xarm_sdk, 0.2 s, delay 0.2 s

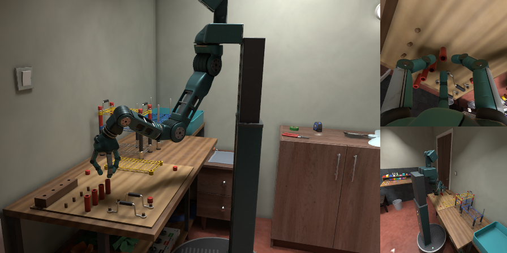R 451 326 102, 0 -1 -100, -100 -2 0, 38, tips 0 -28 153, 24 14 153, -23 13 152. Base. Camera 17 1510 603, 9 -97 -24, -100 -9 2
arm.set_servo_cartesian([450.8, 325.8, 101.5, -179.9, -0.3, -88.8])
arm.set_gripper_position(218)
arm.move_thumb(0.0, -27.6, 152.5)
arm.move_index(23.7, 13.7, 152.8)
arm.move_middle(-23.3, 13.4, 152.4)
base.move(0.0, 0.0, 0.0)

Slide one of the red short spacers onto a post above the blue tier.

arm.set_servo_cartesian([451.3, 325.8, 93.3, -179.8, 0.0, -89.0])
arm.set_gripper_position(180)
arm.move_thumb(0.0, -22.6, 152.5)
arm.move_index(18.7, 10.7, 152.8)
arm.move_middle(-19.3, 11.4, 152.4)
